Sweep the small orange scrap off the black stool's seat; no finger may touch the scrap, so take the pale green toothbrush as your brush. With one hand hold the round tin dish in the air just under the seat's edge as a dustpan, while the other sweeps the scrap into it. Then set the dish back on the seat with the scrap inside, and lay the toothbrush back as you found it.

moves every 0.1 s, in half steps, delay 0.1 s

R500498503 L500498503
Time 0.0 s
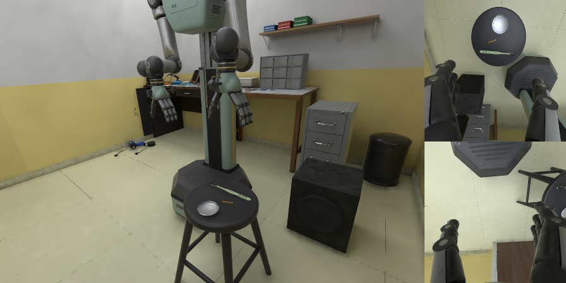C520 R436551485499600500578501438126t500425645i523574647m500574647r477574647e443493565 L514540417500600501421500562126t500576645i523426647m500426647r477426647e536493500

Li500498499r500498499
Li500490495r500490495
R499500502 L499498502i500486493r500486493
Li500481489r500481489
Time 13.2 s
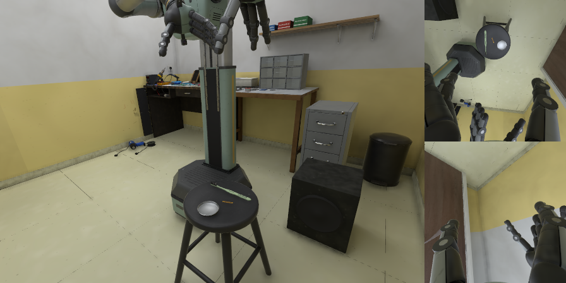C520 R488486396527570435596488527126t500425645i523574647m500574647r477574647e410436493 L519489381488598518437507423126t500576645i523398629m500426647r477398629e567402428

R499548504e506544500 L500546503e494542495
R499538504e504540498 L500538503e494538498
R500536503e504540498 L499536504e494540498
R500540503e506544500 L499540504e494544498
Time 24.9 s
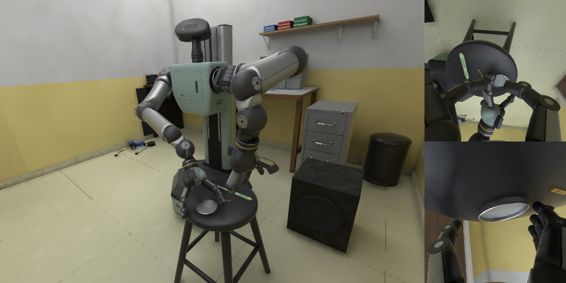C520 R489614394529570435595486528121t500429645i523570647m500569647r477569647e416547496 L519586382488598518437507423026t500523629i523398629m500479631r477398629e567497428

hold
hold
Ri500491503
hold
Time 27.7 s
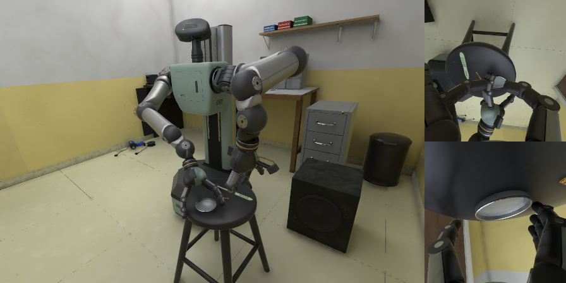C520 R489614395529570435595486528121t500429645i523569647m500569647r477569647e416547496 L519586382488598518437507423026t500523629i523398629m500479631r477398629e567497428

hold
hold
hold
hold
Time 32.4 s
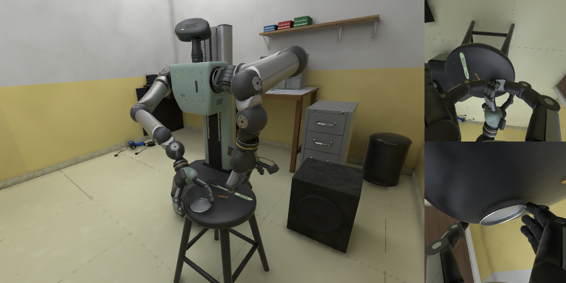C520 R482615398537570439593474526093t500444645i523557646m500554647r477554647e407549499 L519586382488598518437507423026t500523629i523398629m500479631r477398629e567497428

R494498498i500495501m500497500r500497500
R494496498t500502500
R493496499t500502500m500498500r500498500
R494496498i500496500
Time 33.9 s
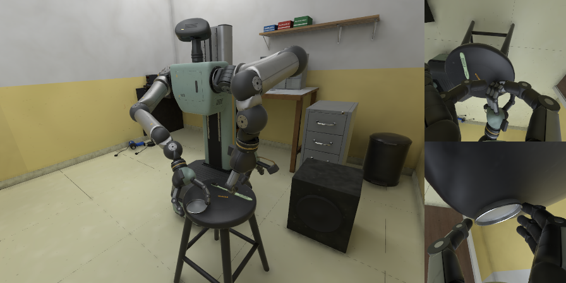C520 R481615397537570439593474526076t500451645i523550647m500545647r477545647e406549499 L519586382488598518437507423026t500523629i523398629m500479631r477398629e567497428

Rt500502500
R499500502t500502500i500495500m500498500r500498500
hold
Rt500502500i500495500
Ri500495500m500499500r500499500
Ri500495500m500499500r500499500
Rt500501500i500494500m500498500r500498500
Rt500502500
hold
Rt500502500i500494500m500498500r500498500
Rt500502500
Ri500493500
Rt500502500m500498500r500498500
hold
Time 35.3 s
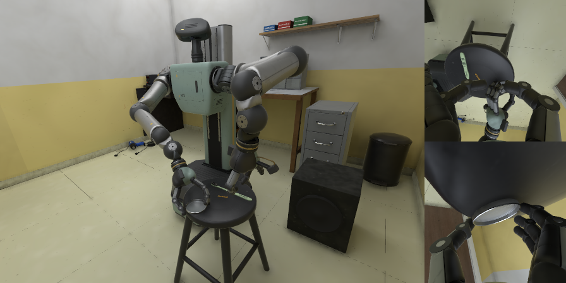C520 R481615397537570439593474526066t500456645i523548646m500540647r477540647e406549499 L519586382488598518437507423026t500523629i523398629m500479631r477398629e567497428

Rt500502500i500493501m500498500r500498500
Ri500492501
Rt500502500m500498500r500498500
Ri500492500
Rt500502500
Ri500492500m500499500r500499500
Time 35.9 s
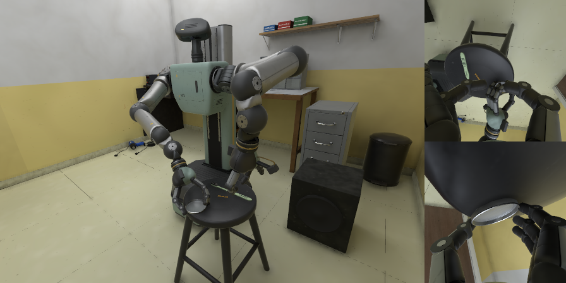C520 R481615397537570439593474527062t500458645i523546647m500538647r477538647e406549499 L519586382488598518437507423026t500523629i523398629m500479631r477398629e567497428

hold
R497492500t500502500i500492500m500498500r500498500
R497480500
R500470500t500503500
R502466501
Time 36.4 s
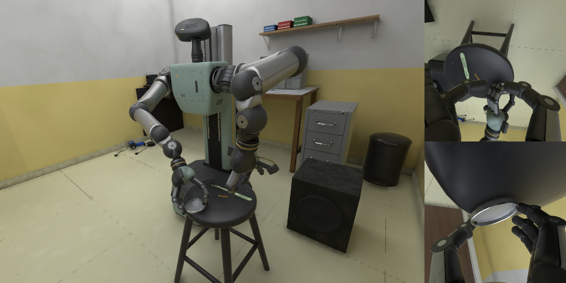C520 R480612397537570439593474526061t500458645i523544647m500537647r477537647e405547499 L519587381488598518437507423026t500523629i523398629m500479631r477398629e567497428

R502470504
R500474503
R500482500
R500490500
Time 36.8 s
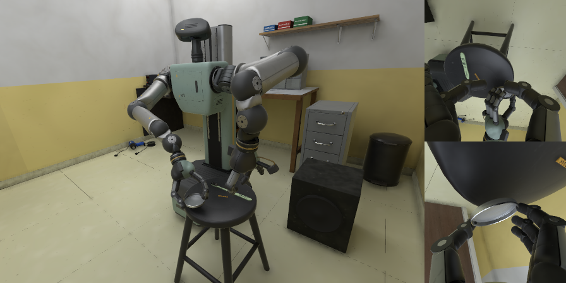C520 R480606397537570439593475526060t500458645i523544647m500536647r477536647e404545498 L519586382488598518437507423026t500523629i523398629m500479631r477398629e567497428

hold
hold
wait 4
R500498500
hold
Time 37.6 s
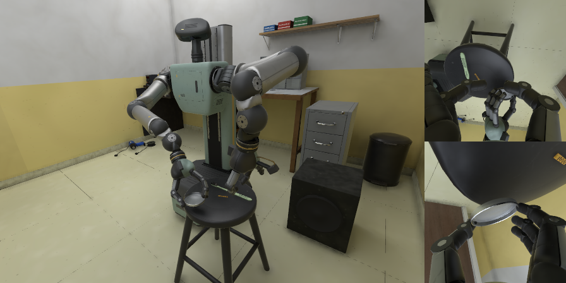C520 R480606397537570439593475526060t500458645i523544647m500536647r477536647e404545498 L519586382488598518437507423026t500523629i523398629m500479631r477398629e567497428

hold
R498498530500490500500 L503508524
R496498560500480500500 L508520546
R493498579500474500500e442500524 L509530566
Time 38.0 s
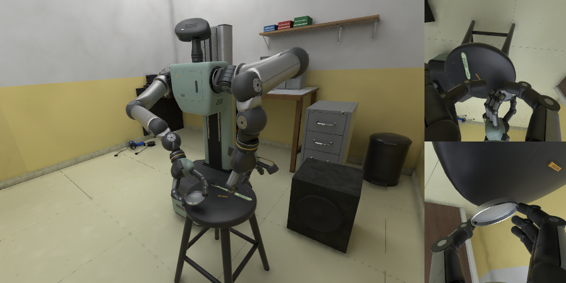C520 R480606403541570441591475533060t500458645i523544647m500536647r477536647e399545500 L520589386488598518437507423026t500523629i523398629m500479631r477398629e571500430

R495498585500470500500e441494526 L510536577e555554531
R494498587500470500500 L514540583e554562535
R494498590500468500500 L515542584502498501500e551554539
R494496590501468498500 L513536577e541542538
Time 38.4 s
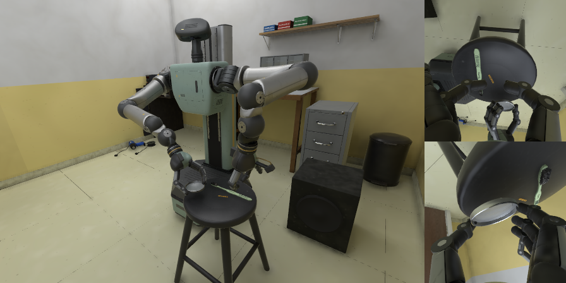C520 R479606422552570452581475552060t500458645i523544647m500536647r477536647e386545507 L523598403488598518437507422026t500523629i523398629m500479631r477398629e583512438

R496498588501468498500 L513532569e534532534
R496498588500468500500 L510526553e525520524
R496498588500468500500 L506518536e514510515
R494500587501468498500 L503506518e506502505
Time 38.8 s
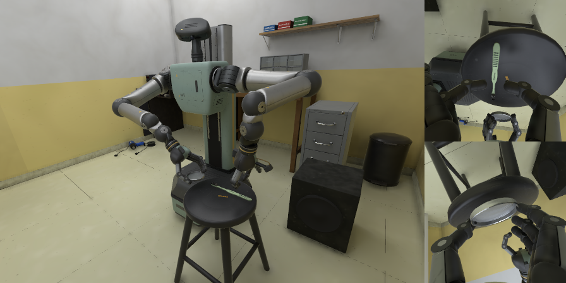C520 R479606444564570468564475572060t500458645i523544647m500536647r477536647e376543514 L525604415488598518438507422026t500523629i523398629m500479631r477398629e589517445

R494508581501470498500 Le501500498
R496530560500478500500
R500556534500486500500
R500568516 L499498502
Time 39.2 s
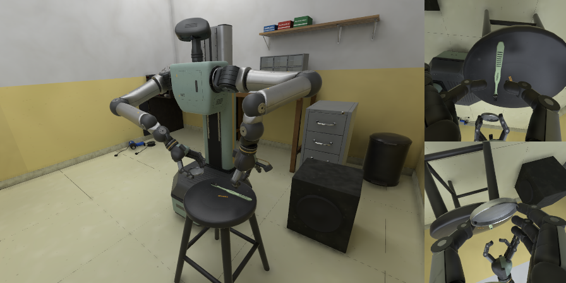C520 R478613455567570477554475580060t500458645i523544647m500536647r477536647e373545519 L525604416487597518438507422026t500523629i523398629m500479631r477398629e590517445

R500568506
R500558503
R499542502
R500522500
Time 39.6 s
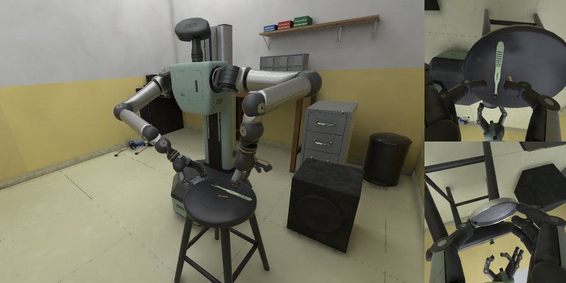C520 R478626456568570478553474581060t500458645i523544647m500536647r477536647e376552520 L525604416487597519438507422026t500523629i523398629m500479631r477398629e590517445

R500506500
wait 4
L500498500
hold
hold
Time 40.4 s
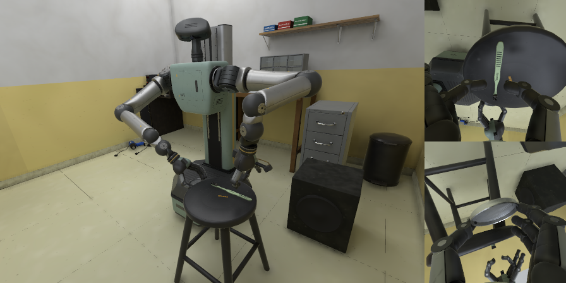C520 R478627455568570478553474581060t500458645i523544647m500536647r477536647e376552520 L525604415487597519438507422026t500523629i523398629m500479631r477398629e590517445

L502498501
hold
L499502502t500498500m500501500
L491520508
L483540514t500499500
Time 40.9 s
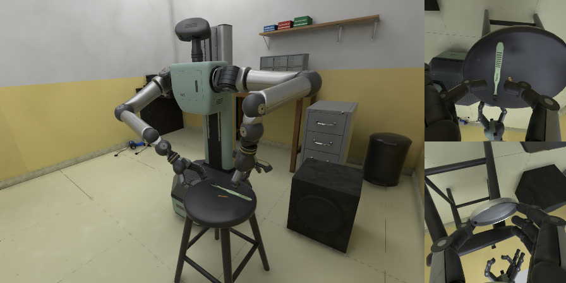C520 R478626455568570478553474581060t500458645i523544647m500536647r477536647e376552520 L524606416488597519438507422024t500522629i523397629m500480630r477397629e589517444

L481552516
L482554511
L491544508
L496532505
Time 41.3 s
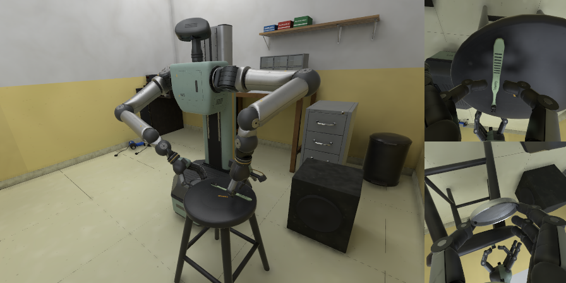C520 R478627455568570478553474581060t500458645i523544647m500536647r477536647e376552520 L521618418488597519438507422023t500521629i523397629m500480630r477397629e585516440

L499514502
hold
hold
L503500503
L503498503m500502500
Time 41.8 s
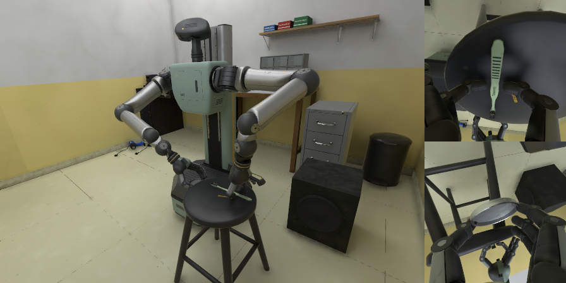C520 R478626455568570478553474581060t500458645i523544647m500536647r477536647e376552520 L520619418487597518437506422022t500520628i523397629m500480630r477397629e585516440

Lt500497501m500505500
L502498501
Lt500496500m500505500
Lt500497500m500505500
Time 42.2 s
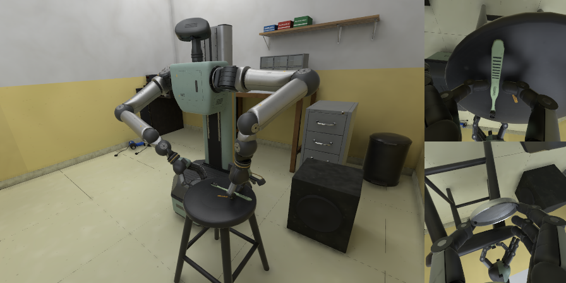C520 R478627455568570478553474581060t500458645i523544647m500536647r477536647e376553520 L520619418487597518438506422016t500518629i523397629m500484630r477397629e585516440

Lt500497500m500505500
Lt500497500m500504500
Lt500496500
Lt500500499i500500501m500503498r500500501
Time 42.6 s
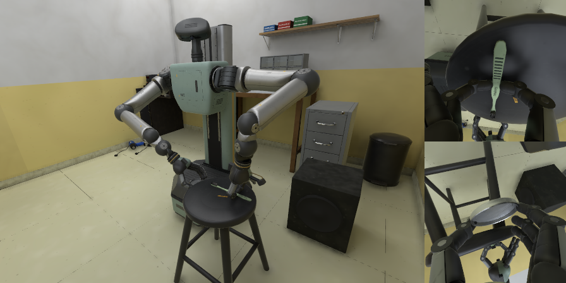C520 R478626455568570478553474581060t500458645i523544647m500536647r477536647e376552520 L521619418487597518438507422009t500516629i523397629m500489631r477397629e585516440

Lt500499499i500503503m500505497r500503503
L500498503t500497498i500506505m500506497r500506505
L499490502i500504503r500504503
L500482500i500501501r500501501
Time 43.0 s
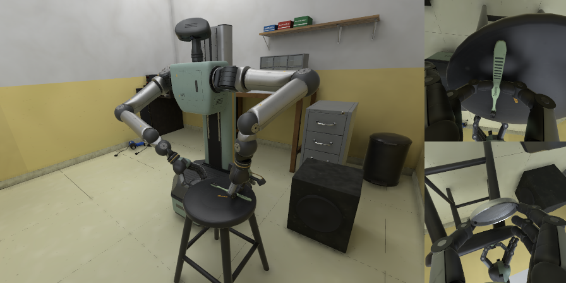C520 R478627455568570478553474581060t500458645i523544647m500536647r477536647e376552520 L521619418488597519438507422008t500516629i523404635m500490630r477404635e585516440

L500470500t500496498m500506497
L499462502t500495498i500500499m500507497r500500499
L500458503i500503502r500503502
L500460503i500506504r500506504
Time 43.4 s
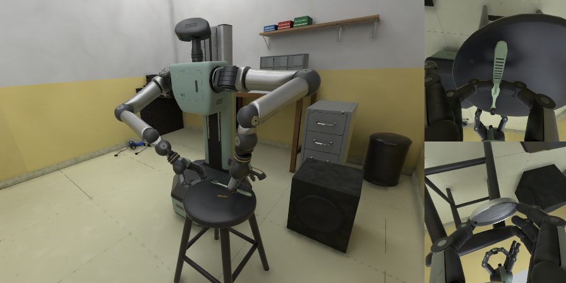C520 R478626455568570478553474581060t500458645i523544647m500536647r477536647e376552520 L521611418487597518438507422008t500516629i523406636m500490631r477406636e587516442

L499474502i500507504r500507504
Li500507504r500507504
Lt500496498i500507504m500506497r500507504
Li500507504r500507504
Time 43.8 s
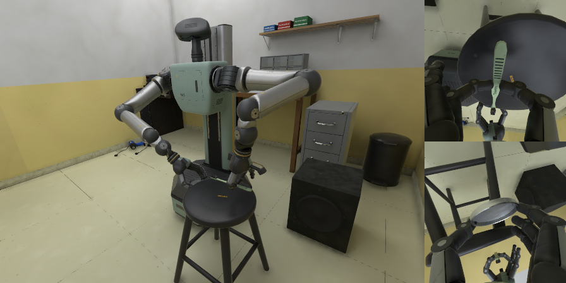C520 R478627455568570478553474581060t500458645i523544647m500536647r477536647e376552520 L521608418487597518438507422008t500515629i523414641m500490631r477414641e588516443

R500498500 L499498502500502500500i500507504r500507504
R506498490 L490498497498516499500
R513498479 L480498493498532499500i500502501r500502501
R514500475 L469498490498546499500
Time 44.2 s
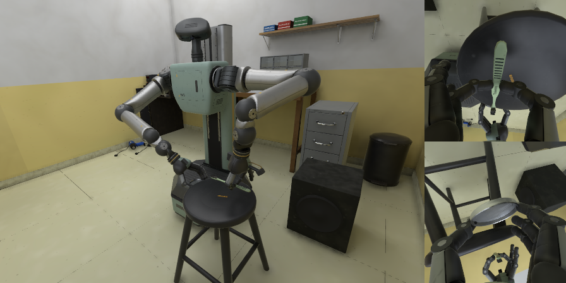C520 R479626453568570478553474581060t500458645i523544647m500536647r477536647e378553518 L518608417490598519429507430008t500515629i523420644m500490631r477420644e584514439

R513498479 L462496489498556499500
R508496488 L459496486498560499500i500499499r500499499
R501498496 L461498487497560500500t500495497i500501500m500507496r500501500
L461498487497562500500m500508496
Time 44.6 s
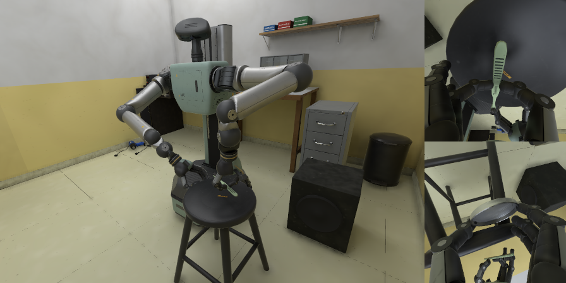C520 R481627450568570478553474581060t500458645i523544647m500536647r477536647e380552516 L510608414500598520406507468008t500515629i523420644m500490631r477420644e571509429

L461496487497562500500t500494497i500502501m500509495r500502501
L461498487498560499500t500493496m500511494
L461498487498560499500
L461496487497560500500
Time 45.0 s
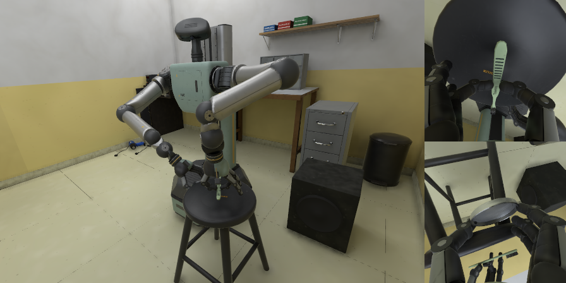C520 R481627450568570478553474581060t500458645i523544647m500536647r477536647e380552516 L501608411510598517401507515008t500515629i523422645m500490631r477422645e556505421

L462496489497560500500
L462498489497562500500
L461498487497562503500
L461498487497560503500
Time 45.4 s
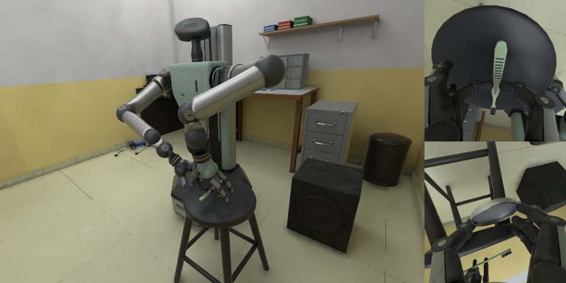C520 R481627450568570478553474581060t500458645i523544647m500536647r477536647e380552516 L493608408515598509419507558008t500515629i523422645m500490631r477422645e544503418

L462498489499560502500m500510494
L462498489497562500500
L462498489496562502500
L465496489499558502500e463484497
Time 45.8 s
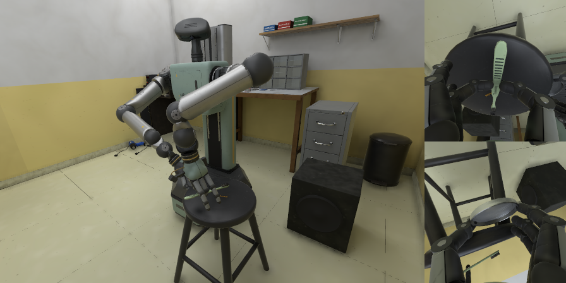C520 R481627450568570478553474581060t500458645i523544647m500536647r477536647e380552516 L485608405516599500453508588008t500515629i523422645m500490631r477422645e535501416

L468496488499552502500
L472496492499540502500
L484498497499526502500
L491498498499514502500t500494496m500509495
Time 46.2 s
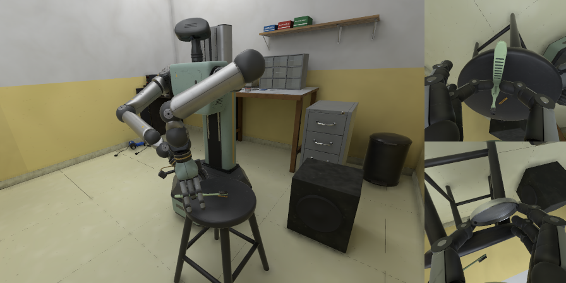C520 R481627450568570478553474581060t500458645i523544647m500536647r477536647e381553516 L479608403515599494483508598008t500515629i523422645m500490631r477422645e530499416

Lt500496497m500506497
Lt500497498i500498499m500505498r500498499
Li500496498r500496498
L502500501i500495498m500505497r500495498
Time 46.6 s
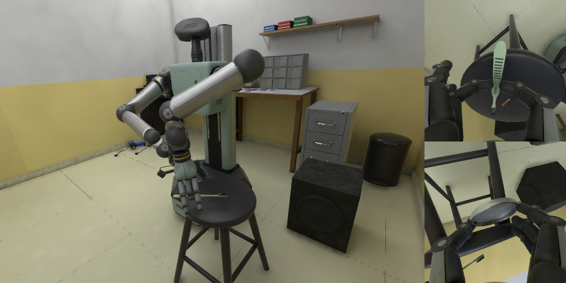C520 R481627450568570478553474581060t500458645i523544647m500536647r477536647e381552516 L478608403514599494485508598008t500515629i523420644m500490631r477420644e530499416

L503516503i500496498r500496498
L505532504
L505532504
L503524503
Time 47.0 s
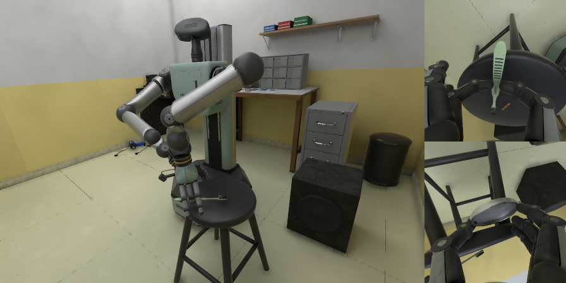C520 R481627450568570478553474581060t500458645i523544647m500536647r477536647e381553516 L479614403514599494485508598008t500515629i523417642m500490631r477417642e530502416

L500518503
L499512507
L496506520
L496500533
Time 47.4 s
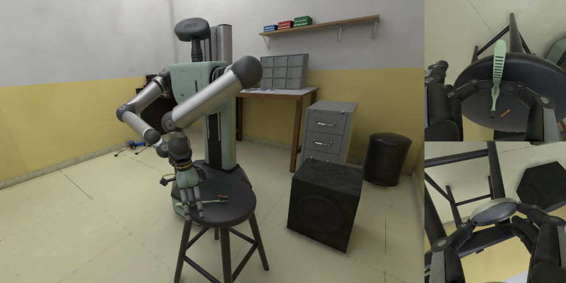C520 R481627450568570478553474581060t500458645i523544647m500536647r477536647e381552516 L479617405514599494485508598008t500515629i523417642m500490631r477417642e529504415

L494498537
L494498537
L494498532499498502500
L496498523499494502500
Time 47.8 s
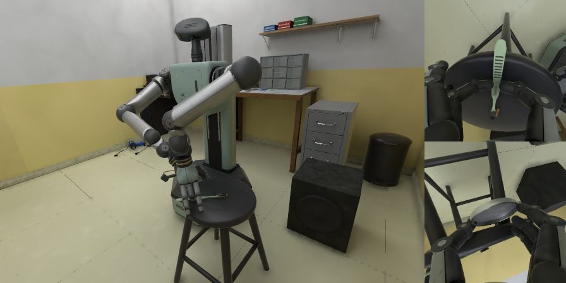C520 R481627450568570478553474581060t500458645i523544647m500536647r477536647e380553516 L478617412514599493484509598008t500515629i523417642m500490631r477417642e528504415

L499498510500484500500
L504498495502474501500
L506498487502468501500
L507498485500464500500
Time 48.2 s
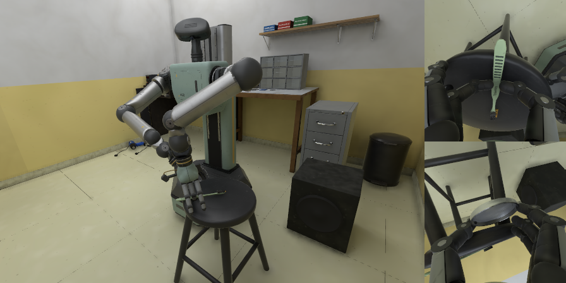C520 R481627450568570478553474581060t500458645i523544647m500536647r477536647e381553516 L478617412514599497467508594008t500515629i523417642m500490631r477417642e529505415

L509496487498464499500
L510498488500464500500
L510498488499466502500
L509498492499468502500
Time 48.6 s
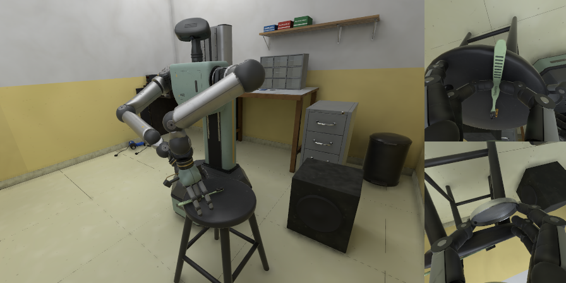C520 R481627450568570478553474581060t500458645i523544647m500536647r477536647e381553516 L481617409515599500443508582008t500515629i523417642m500490631r477417642e532507415

L501498498500476500500
L494498508500486500500
L483498520497494500500e480496499
L477498527497498500500
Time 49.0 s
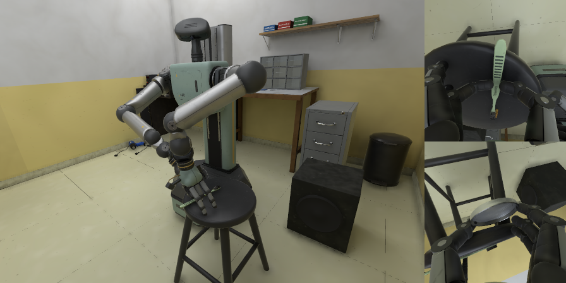C520 R481627450568570478553474581060t500458645i523544647m500536647r477536647e380552516 L479617410514599502433508574008t500515629i523416642m500490631r477416642e531507415

L475496529
L475498529
L475498529
L473498529499500502500
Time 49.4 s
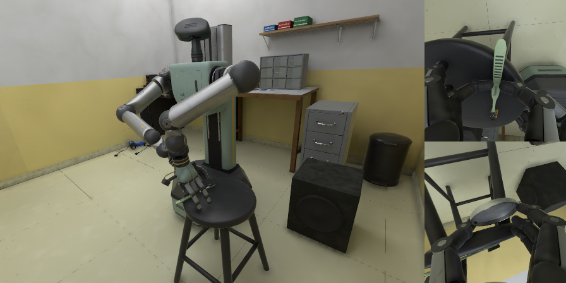C520 R481627450568570478553474581060t500458645i523544647m500536647r477536647e381552516 L474617416514599501433509573008t500515629i523416642m500490631r477416642e526507415

L474498528
L478498526
L487498515
hold
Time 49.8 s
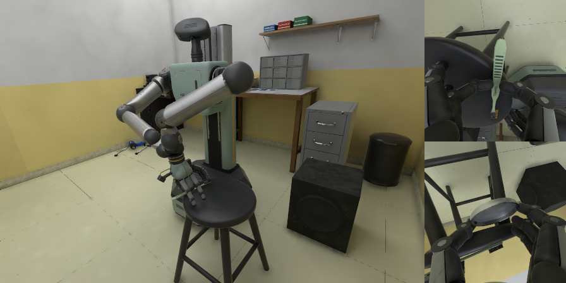C520 R481627450568570478553474581060t500458645i523544647m500536647r477536647e381552516 L469617421513599501433509573008t500515629i523416642m500490631r477417642e522507415

hold
hold
R506498505500504500500 L492498509
R509498508500506500500 L484498518
R506498505500506500500 L481498523499500502500
